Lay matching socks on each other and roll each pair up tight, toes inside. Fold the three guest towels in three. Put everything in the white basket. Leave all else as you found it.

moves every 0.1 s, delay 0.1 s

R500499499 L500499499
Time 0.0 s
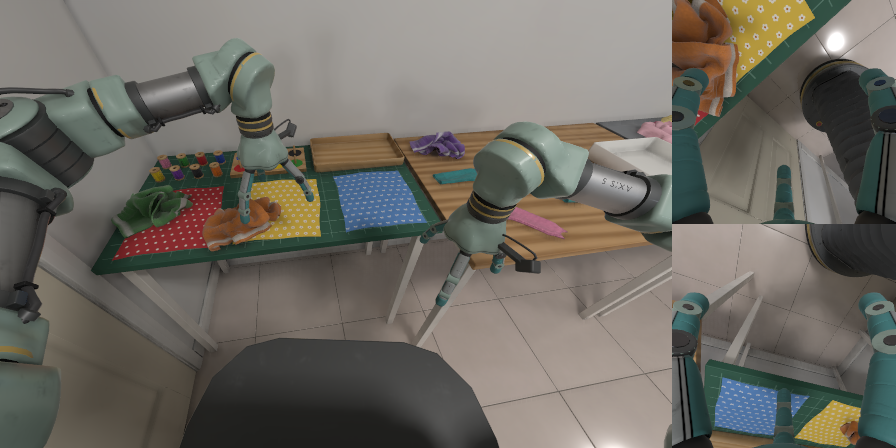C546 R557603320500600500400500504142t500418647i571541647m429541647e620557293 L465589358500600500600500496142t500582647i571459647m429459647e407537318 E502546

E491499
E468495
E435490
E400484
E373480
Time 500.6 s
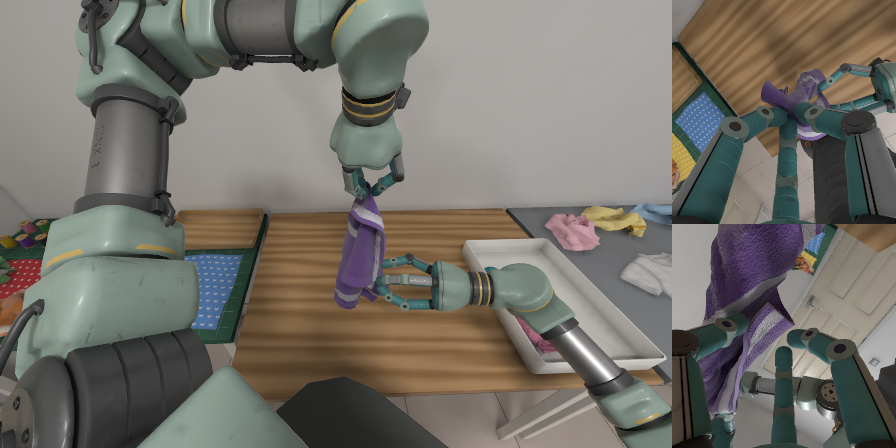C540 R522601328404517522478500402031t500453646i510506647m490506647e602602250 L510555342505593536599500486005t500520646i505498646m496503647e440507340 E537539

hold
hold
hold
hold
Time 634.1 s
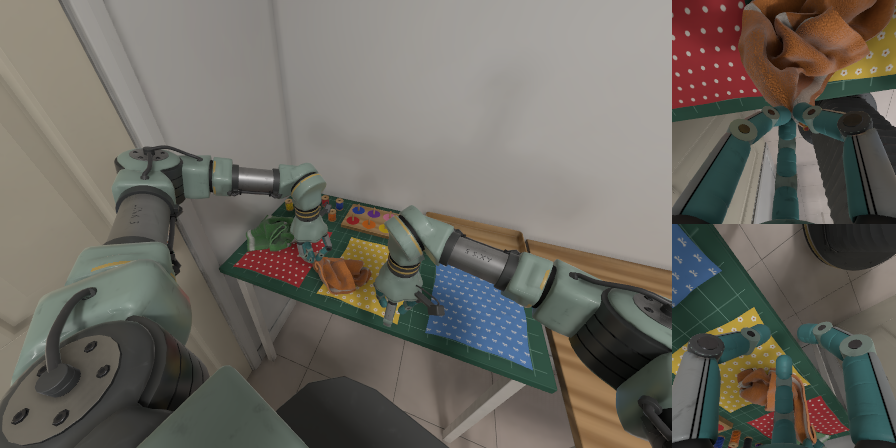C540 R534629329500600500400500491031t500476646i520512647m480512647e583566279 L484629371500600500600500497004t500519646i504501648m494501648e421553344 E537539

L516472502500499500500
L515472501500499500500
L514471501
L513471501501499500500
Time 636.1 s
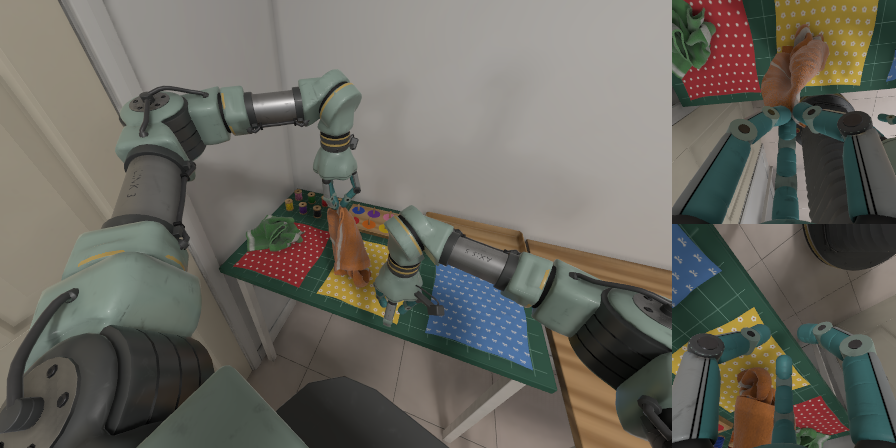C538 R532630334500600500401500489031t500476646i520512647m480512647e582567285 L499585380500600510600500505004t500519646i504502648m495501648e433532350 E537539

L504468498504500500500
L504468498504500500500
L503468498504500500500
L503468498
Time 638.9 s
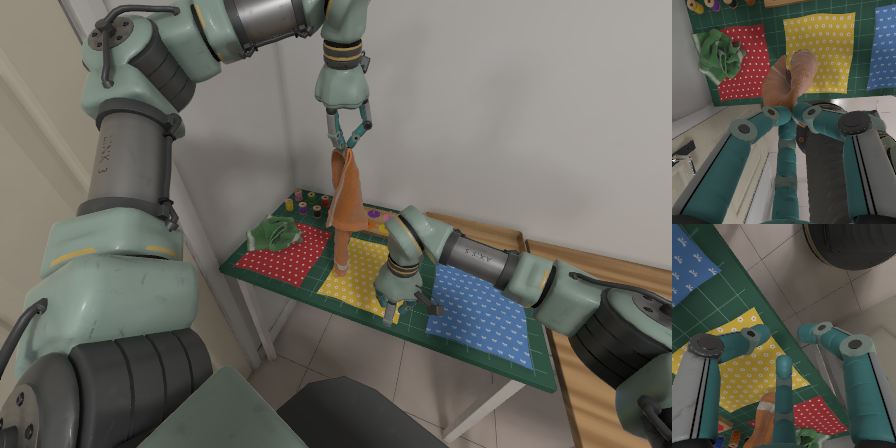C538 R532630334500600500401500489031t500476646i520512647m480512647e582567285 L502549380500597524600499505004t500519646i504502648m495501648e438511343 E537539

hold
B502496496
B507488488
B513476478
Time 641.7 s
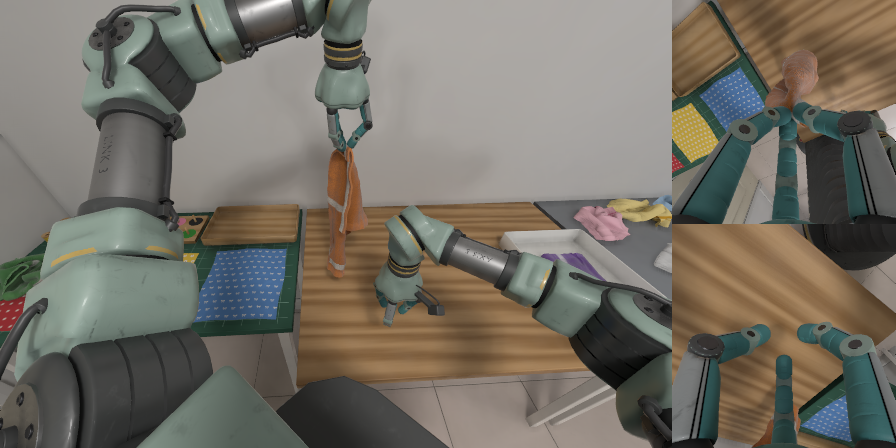C538 R533629333500600500400500490031t500476646i520512647m480512647e579567283 L503549380500597524600499503004t500519646i504502648m494501648e436511344 E537539

B546454499
B542458499
B535464499
B528471499
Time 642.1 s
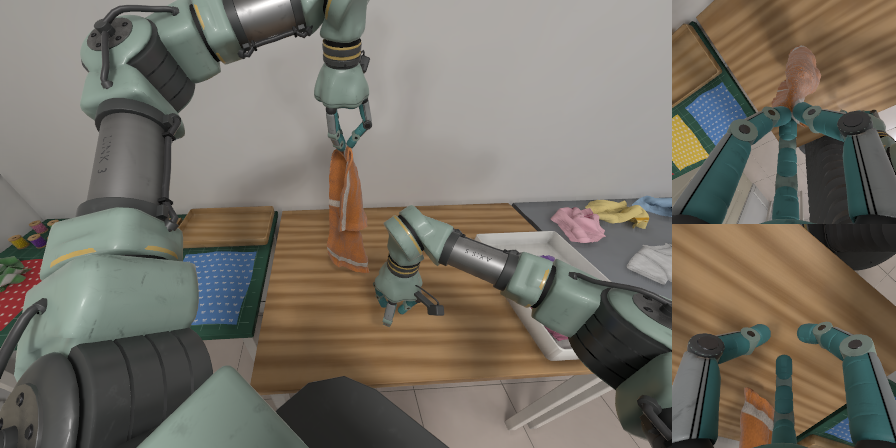C540 R534631329500600500400500491031t500476646i520512647m480512647e580568279 L505550377501597524600499502004t500519646i504502648m494501648e436513340 E537539

L495498497 B520479499
B512488500
hold
hold
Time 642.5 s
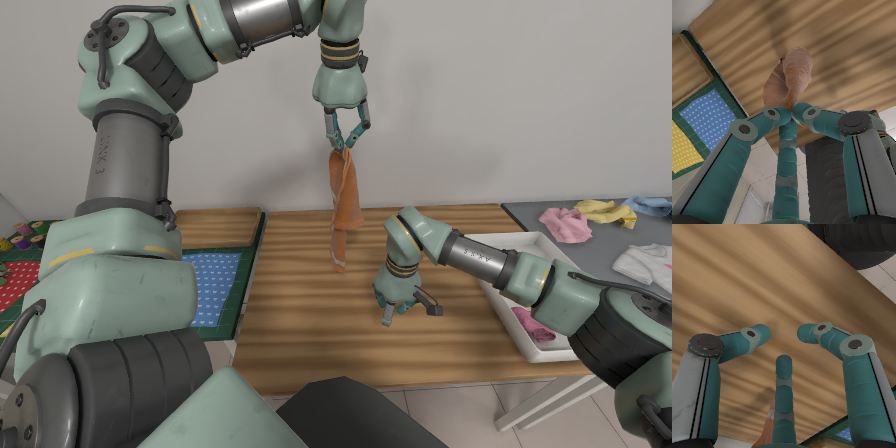C540 R532630329500600500400500491031t500476646i520512647m480512647e581567280 L503549376501597524600499502004t500519646i504502648m494501648e437512341 E537539

hold
hold
hold
hold
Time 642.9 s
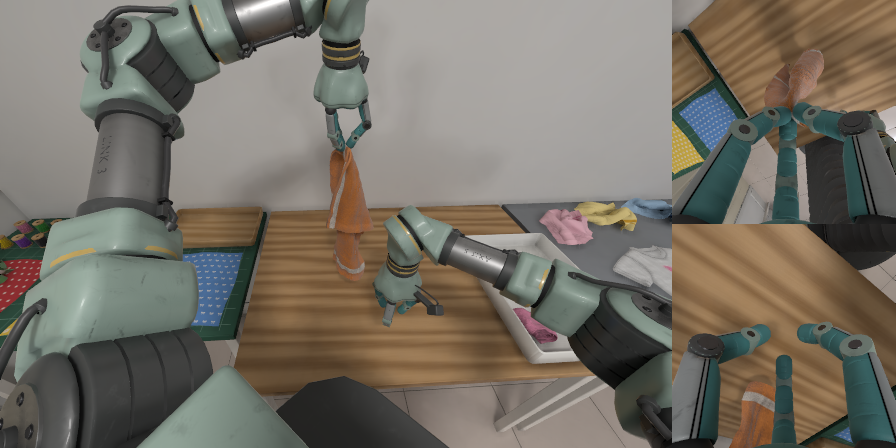C540 R533634329501600500400501490031t500476646i520512647m480512647e583571280 L503553376501597524600498503004t500519646i504502648m494501648e439516340 E537539

hold
hold
hold
hold
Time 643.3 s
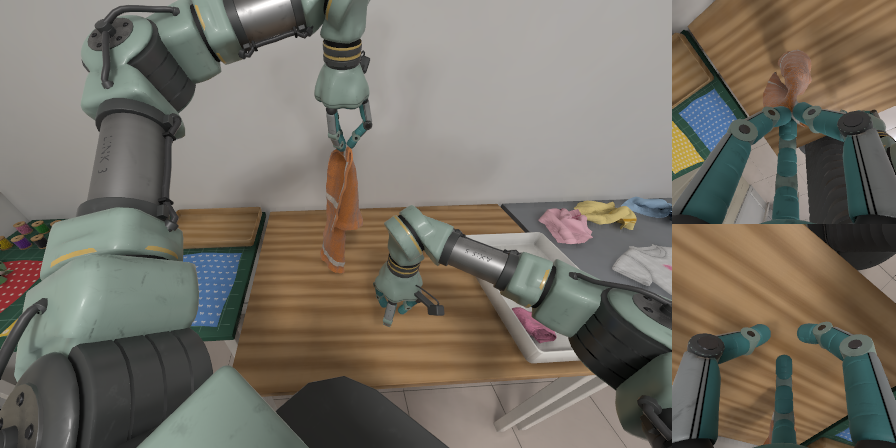C539 R531629332500600500400500491031t500476646i520512647m480512647e581566282 L502549379501597524600499503004t500519646i504502648m494501648e437511343 E537539

hold
hold
hold
hold
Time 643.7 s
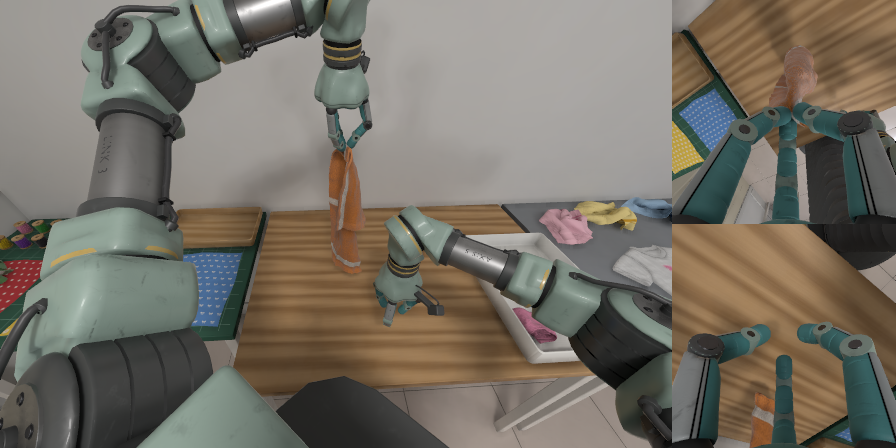C539 R532629332500600500400500491031t500476646i520512647m480512647e582566282 L503549379501597524600498503004t500519646i504502648m494501648e438511343 E537539

hold
hold
hold
hold
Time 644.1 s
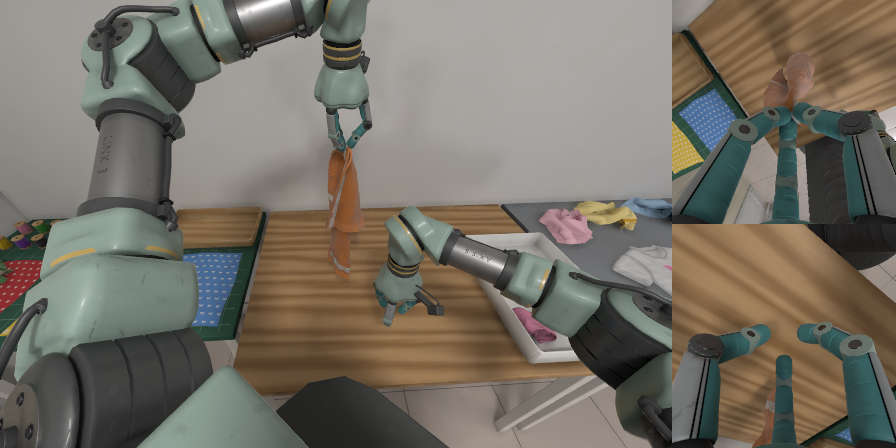C539 R532629332500600500400500491031t500476646i520512647m480512647e581566282 L502549379501597524600498503004t500519646i504502648m494501648e438511343 E537539

hold
hold
hold
hold
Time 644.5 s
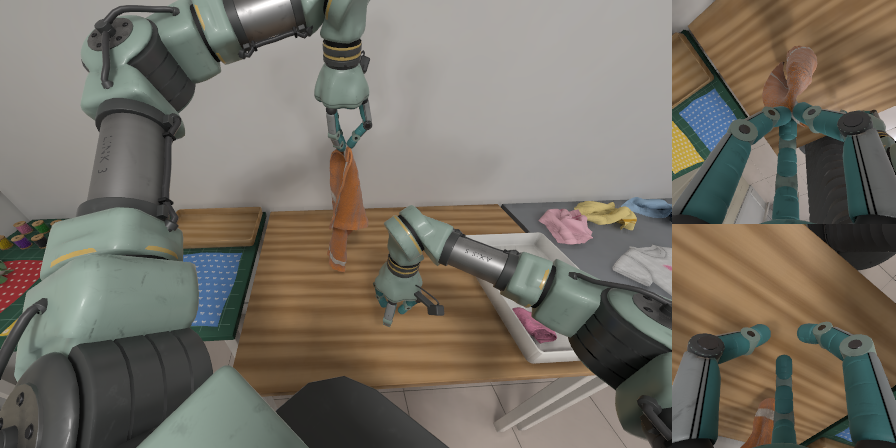C539 R532629332500600500400500491031t500476646i520512647m480512647e581566282 L502549379501597524600498503004t500519646i504502648m494501648e438511343 E537539

hold
hold
hold
hold
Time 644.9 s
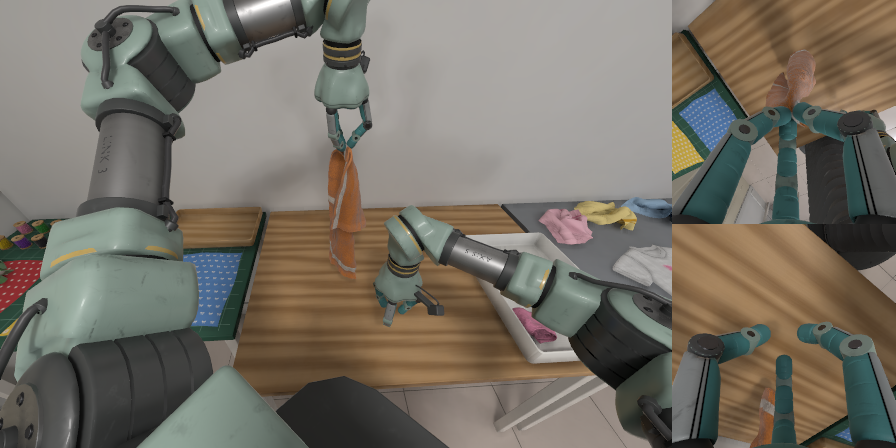C539 R532629332500600500400500491031t500476646i520512647m480512647e581566282 L502549379501597524600498503004t500519646i504502648m494501648e438511343 E537539

hold
hold
hold
hold
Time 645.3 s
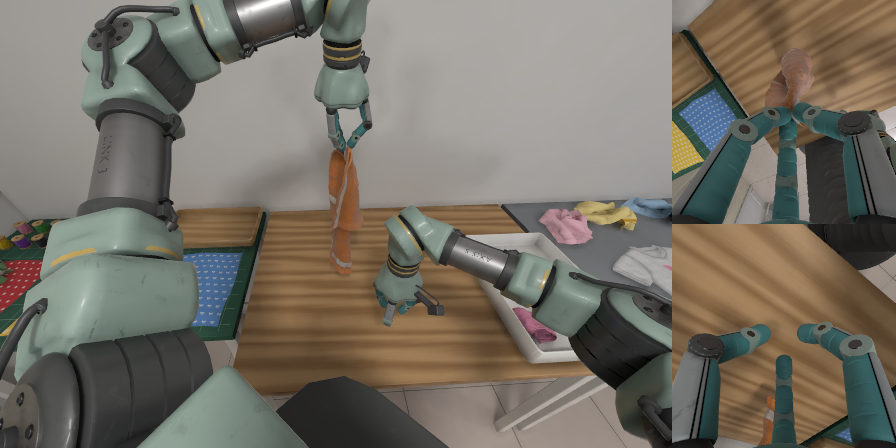C539 R532629332500600500400500491031t500476646i520512647m480512647e581566282 L502549379501597524600498503004t500519646i504502648m494501648e438511343 E537539

hold
hold
hold
hold
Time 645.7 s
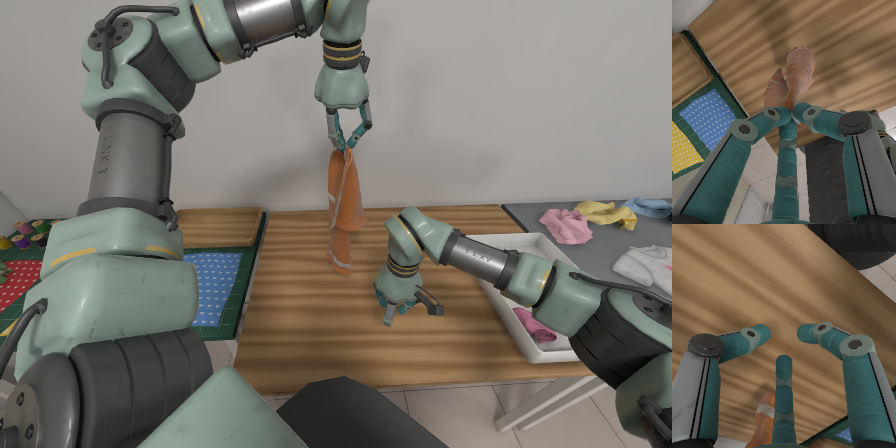C539 R532629332500600500400500491031t500476646i520512647m480512647e581566282 L502549379501597524600498503004t500519646i504502648m494501648e438511343 E537539

hold
hold
hold
hold
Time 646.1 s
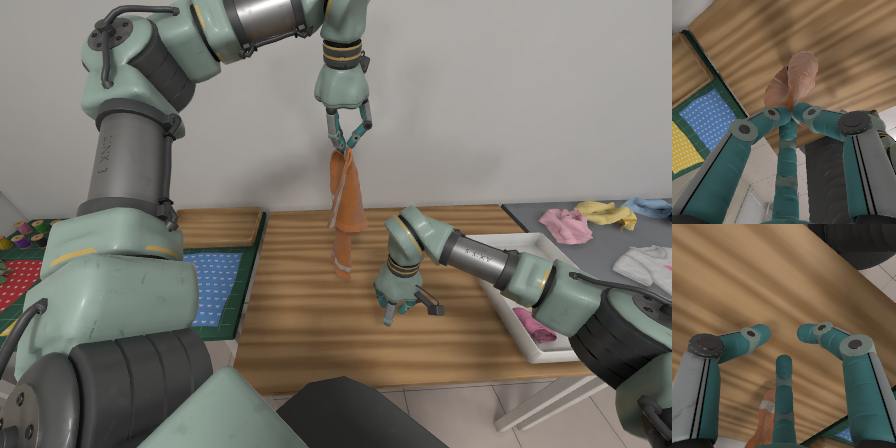C539 R532629332500600500400500491031t500476646i520512647m480512647e581566282 L502549379501597524600498503004t500519646i504502648m494501648e438511343 E537539

hold
hold
hold
hold
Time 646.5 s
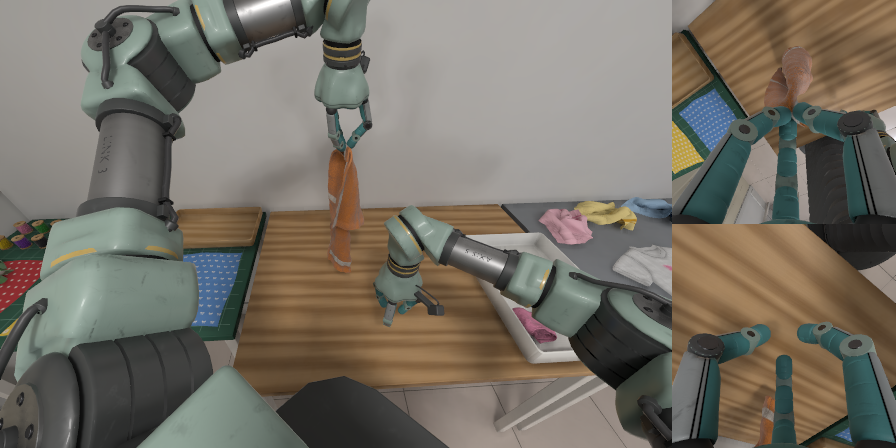C539 R532629332500600500400500491031t500476646i520512647m480512647e581566282 L502549379501597524600498503004t500519646i504502648m494501648e438511343 E537539

hold
hold
hold
hold
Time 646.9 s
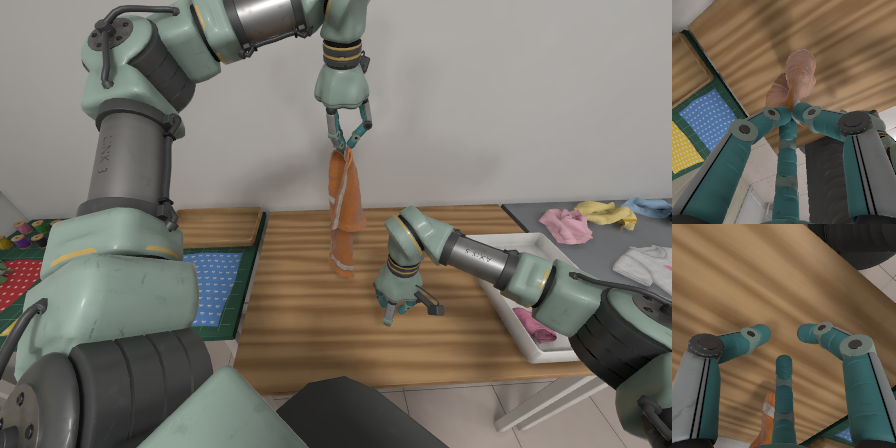C539 R532629332500600500400500491031t500476646i520512647m480512647e581566282 L502549379501597524600498503004t500519646i504502648m494501648e438511343 E537539

hold
hold
hold
hold
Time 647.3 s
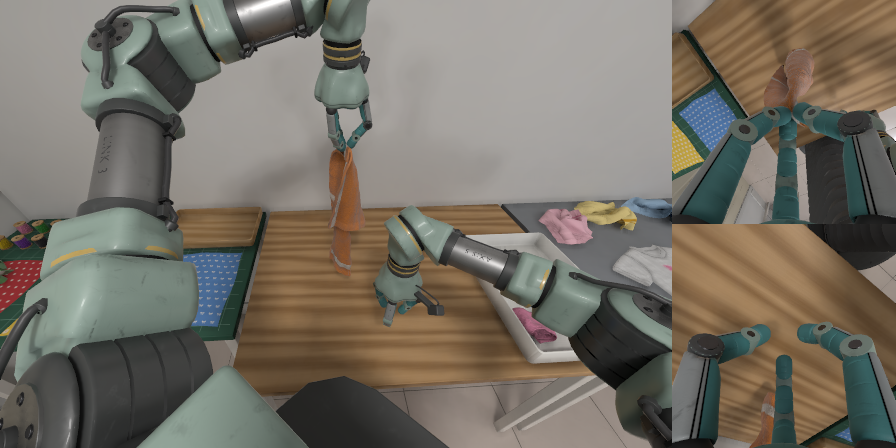C539 R532629332500600500400500491031t500476646i520512647m480512647e581566282 L502549379501597524600498503004t500519646i504502648m494501648e438511343 E537539

hold
hold
hold
hold
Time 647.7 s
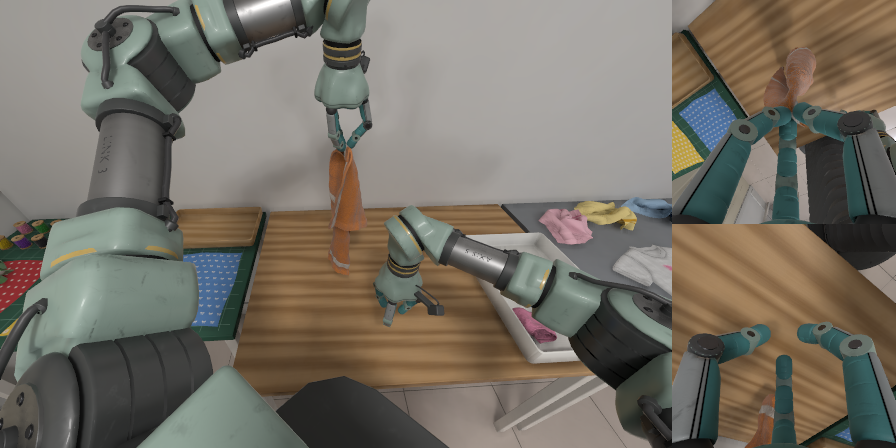C539 R532629332500600500400500491031t500476646i520512647m480512647e581566282 L502549379501597524600498503004t500519646i504502648m494501648e438511343 E537539

hold
hold
hold
hold
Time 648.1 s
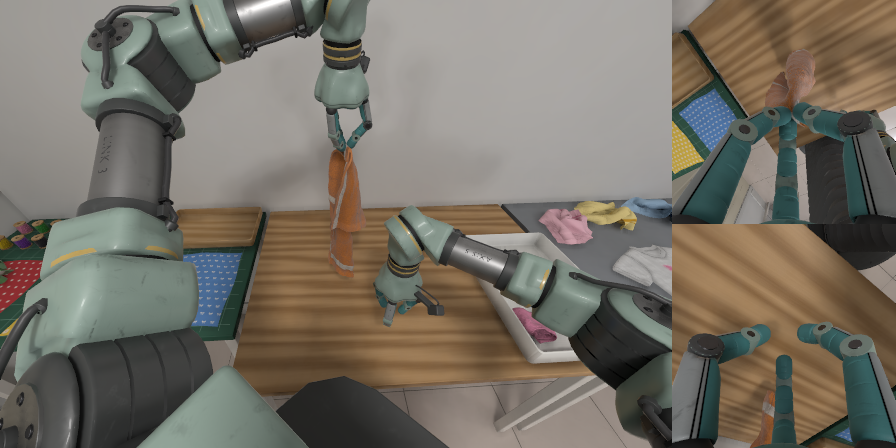C539 R532629332500600500400500491031t500476646i520512647m480512647e581566282 L502549379501597524600498503004t500519646i504502648m494501648e438511343 E537539

hold
hold
hold
hold
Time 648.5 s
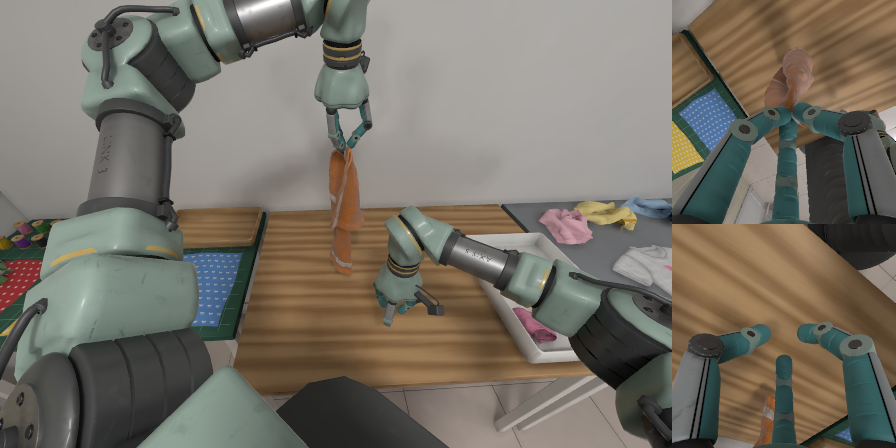C539 R532629332500600500400500491031t500476646i520512647m480512647e581566282 L502549379501597524600498503004t500519646i504502648m494501648e438511343 E537539

hold
hold
hold
hold
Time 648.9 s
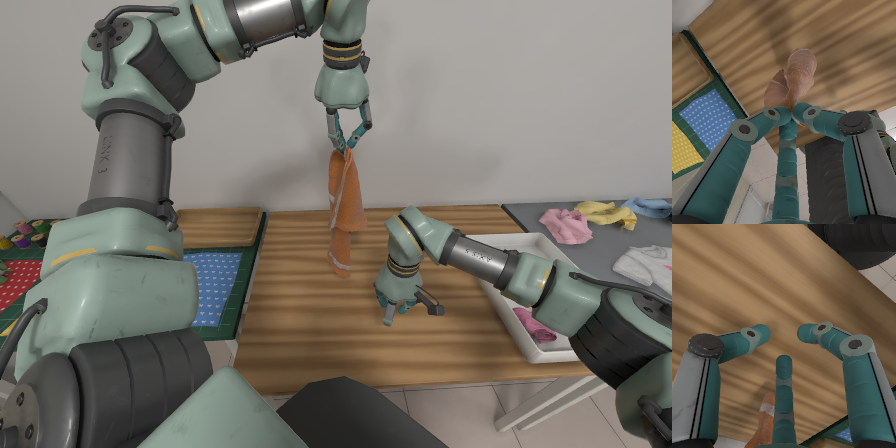C539 R532629332500600500400500491031t500476646i520512647m480512647e581566282 L502549379501597524600498503004t500519646i504502648m494501648e438511343 E537539

hold
hold
hold
hold
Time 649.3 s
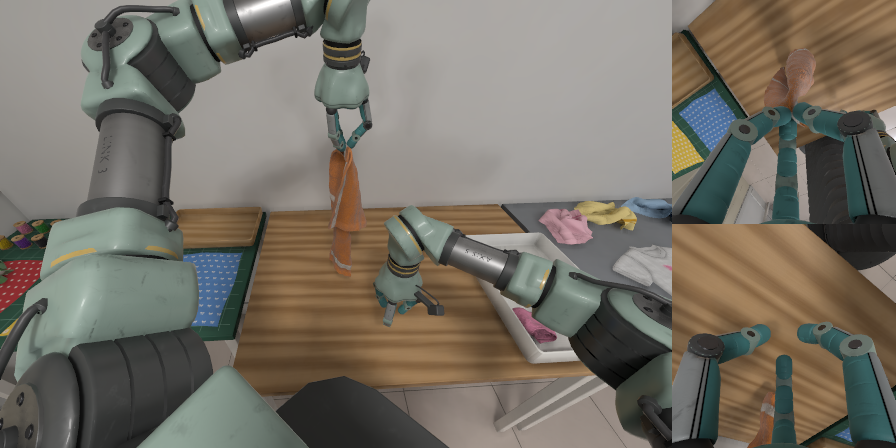C539 R532629332500600500400500491031t500476646i520512647m480512647e581566282 L502549379501597524600498503004t500519646i504502648m494501648e438511343 E537539

hold
hold
hold
hold
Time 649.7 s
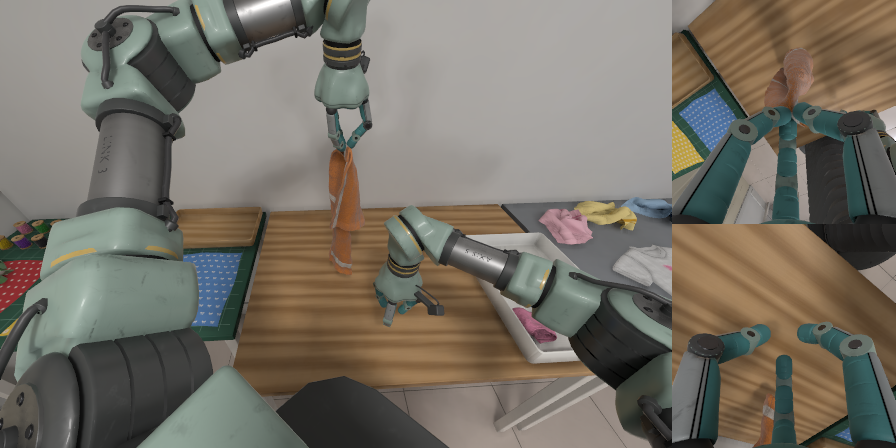C539 R532629332500600500400500491031t500476646i520512647m480512647e581566282 L502549379501597524600498503004t500519646i504502648m494501648e438511343 E537539

hold
hold
hold
hold
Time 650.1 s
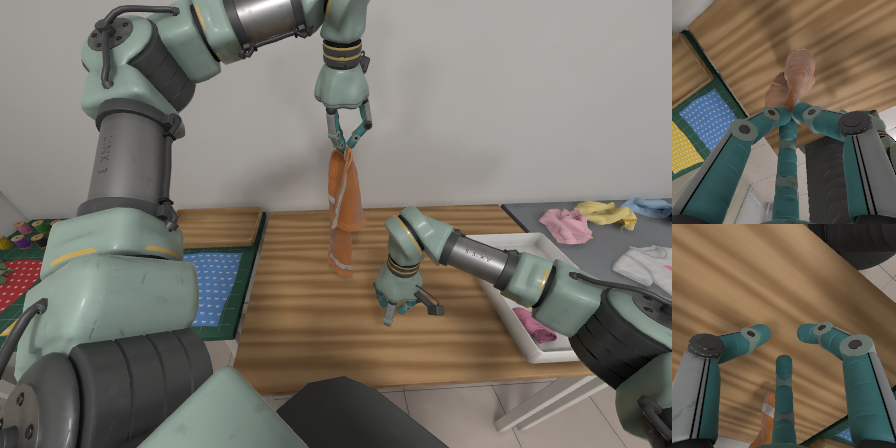C539 R532629332500600500400500491031t500476646i520512647m480512647e581566282 L502549379501597524600498503004t500519646i504502648m494501648e438511343 E537539

hold
hold
hold
hold
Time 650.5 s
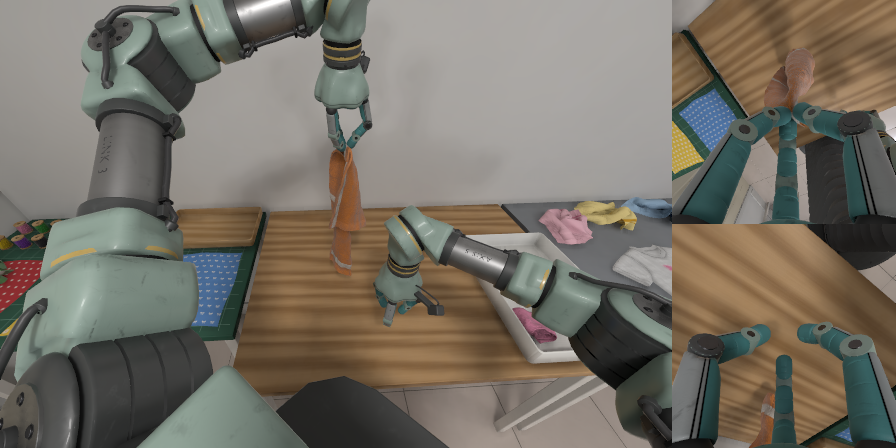C539 R532629332500600500400500491031t500476646i520512647m480512647e581566282 L502549379501597524600498503004t500519646i504502648m494501648e438511343 E537539

hold
hold
hold
hold
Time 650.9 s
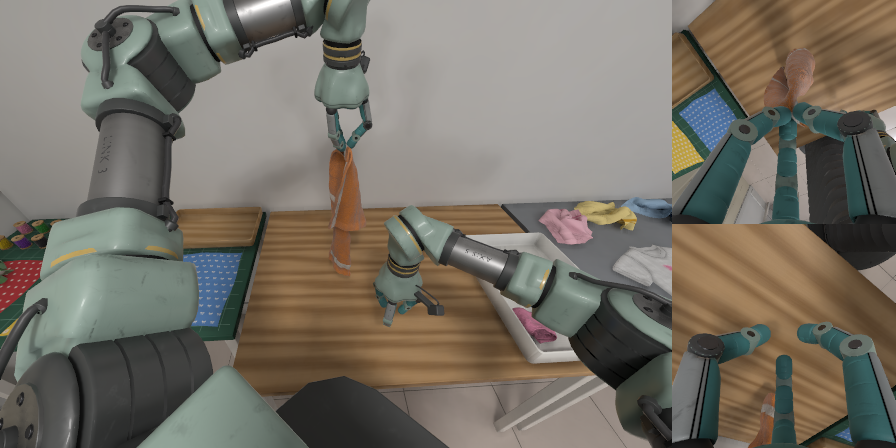C539 R532629332500600500400500491031t500476646i520512647m480512647e581566282 L502549379501597524600498503004t500519646i504502648m494501648e438511343 E537539

hold
hold
hold
hold
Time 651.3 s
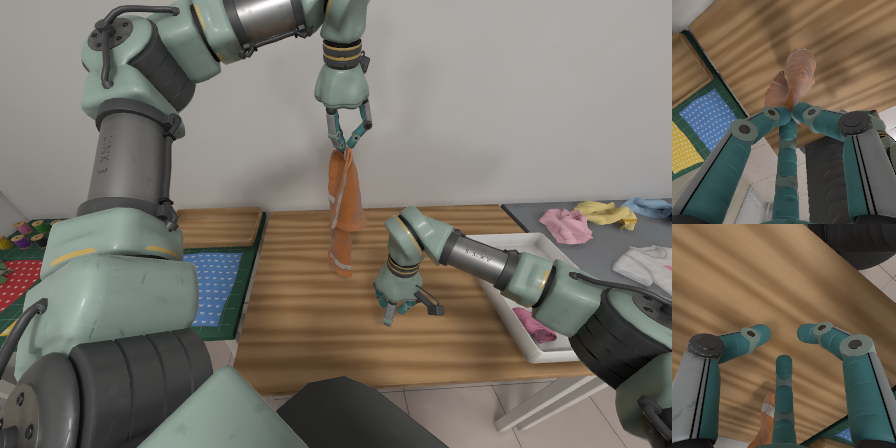C539 R532629332500600500400500491031t500476646i520512647m480512647e581566282 L502549379501597524600498503004t500519646i504502648m494501648e438511343 E537539

hold
hold
hold
hold
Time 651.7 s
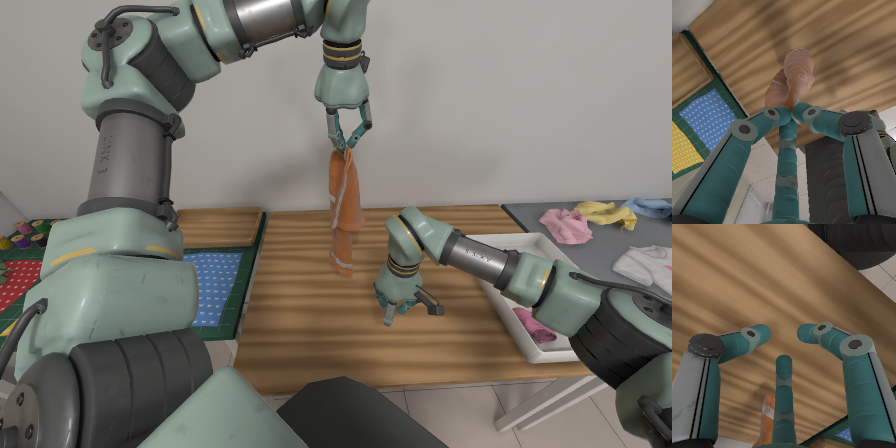C539 R532629332500600500400500491031t500476646i520512647m480512647e581566282 L502549379501597524600498503004t500519646i504502648m494501648e438511343 E537539

hold
hold
hold
hold
